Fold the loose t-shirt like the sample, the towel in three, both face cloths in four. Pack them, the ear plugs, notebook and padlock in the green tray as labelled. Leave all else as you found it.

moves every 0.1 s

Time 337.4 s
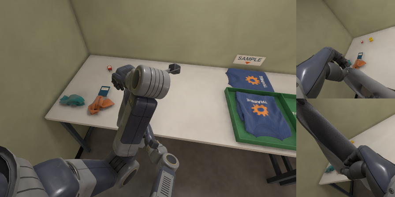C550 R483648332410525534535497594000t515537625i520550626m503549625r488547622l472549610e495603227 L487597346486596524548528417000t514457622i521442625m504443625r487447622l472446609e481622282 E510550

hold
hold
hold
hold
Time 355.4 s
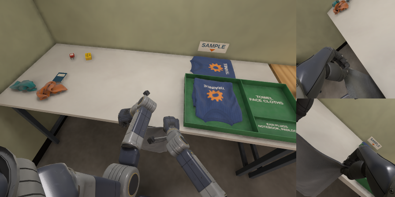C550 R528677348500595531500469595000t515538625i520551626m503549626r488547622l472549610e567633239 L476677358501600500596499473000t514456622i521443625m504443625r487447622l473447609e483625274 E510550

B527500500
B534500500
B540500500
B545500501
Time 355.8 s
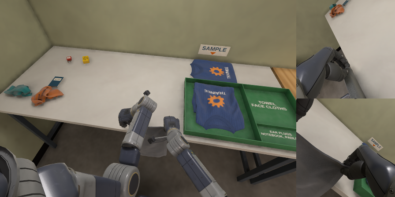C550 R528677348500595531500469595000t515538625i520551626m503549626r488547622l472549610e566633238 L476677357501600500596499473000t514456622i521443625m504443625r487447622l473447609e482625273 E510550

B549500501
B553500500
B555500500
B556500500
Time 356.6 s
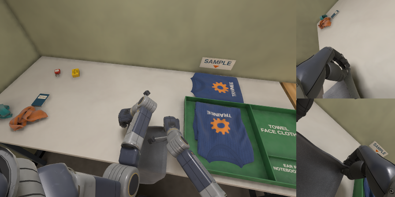C550 R528677347500595531500469595000t515538625i520551626m503549626r488547622l472549610e566633237 L476677357501600500596499473000t514456622i521443625m504443625r487447622l473447609e482625272 E510550

B544500500
B538500500
B531500500
B524500500
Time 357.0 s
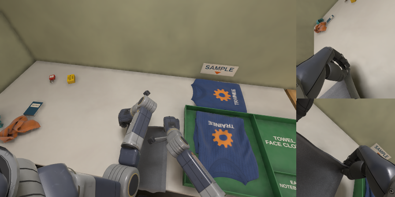C550 R528677347500595531500469595000t515538625i520551626m503549626r488547622l472549610e566633236 L476677356501600500596499473000t514456622i521443625m504443625r487447622l473447609e482625271 E510550

B517500500
B509500500
hold
hold
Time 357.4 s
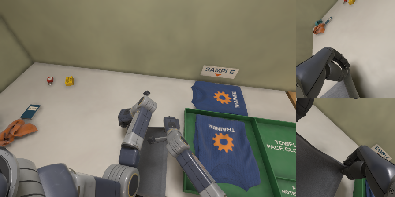C550 R528677347500595531500469595000t515538625i520551626m503549626r488547622l472549610e566633236 L476677356501600500596499473000t514456622i521443625m504443625r487447622l473447609e482625271 E510550

hold
hold
hold
hold
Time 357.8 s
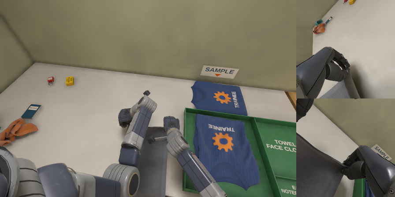C550 R528677348500595531500469595000t515538625i520551626m503549626r488547622l472549610e566633238 L476677357501600500596499473000t514456622i521443625m504443625r487447622l473447609e482625273 E510550

hold
E495510
E483533
E469558
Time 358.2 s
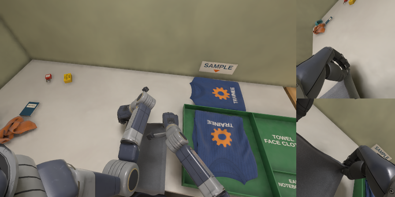C553 R525676349499595531498469595000t515538625i520551626m503549626r488547622l472549610e566633240 L473676357501600500597499476000t514456622i521443625m504443625r487447622l473447609e481624273 E509553

E462571
E467561
hold
hold
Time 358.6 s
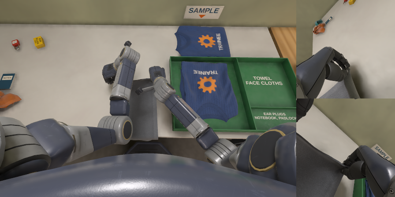C568 R508672355495595531484469594000t515538625i520551626m503549626r488547622l472549610e564628253 L456672356501600500599499489000t514456622i521443625m504443625r487447622l473447609e476620274 E501568

hold
hold
hold
hold
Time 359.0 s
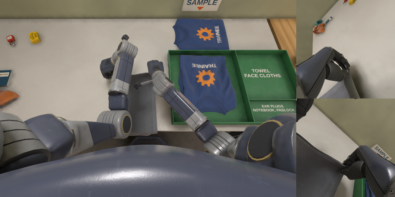C569 R507672356494595531483469594000t515538625i520551626m503549626r488547622l472549610e564628254 L455672356501600500600499490000t514456622i521443625m504443625r487447622l473447609e475620274 E500569

hold
hold
hold
hold
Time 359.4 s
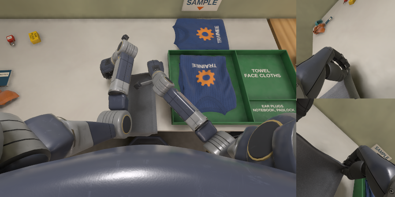C569 R507672356494595531483469594000t515538625i520551626m503549626r488547622l472549610e564628254 L455672356501600500600499490000t514456622i521443625m504443625r487447622l473447609e475620274 E500569

hold
hold
hold
hold
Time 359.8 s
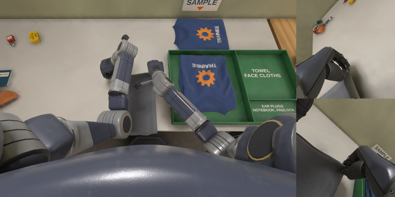C569 R507672356494595531483469594000t515538625i520551626m503549626r488547622l472549610e564628254 L455672356501600500600499490000t514456622i521443625m504443625r487447622l473447609e475620274 E500569

hold
hold
hold
hold
